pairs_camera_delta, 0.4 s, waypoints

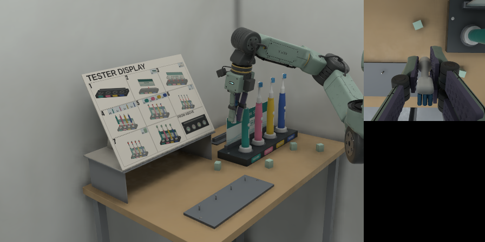R 168 -18 1271, -9 90 42, 67 -26 69, 14. Base. Camera 1442, -4 -95 -31

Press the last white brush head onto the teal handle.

position x=+38 y=-64 z=+63 rotation rx=+0.3 ry=+0.2 rz=-0.3 grip=-14 | base forward=+0 left=+0 turn_left=+0.0
